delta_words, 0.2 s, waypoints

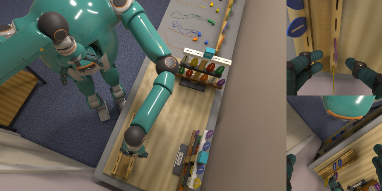R -229 605 337, 0 100 0, 82 0 57, 126, tips 0 -75 146, 12 74 147, -12 74 147. L -49 875 69, -6 98 -16, 95 1 -32, 38, tips 0 28 145, 12 -27 147, -12 -27 147. Base. Camera 985, -1 93 37, 100 1 0

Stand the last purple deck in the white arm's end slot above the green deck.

R right 0 L down 22 tipaway 0 close 8t500496500i500505500m500505500
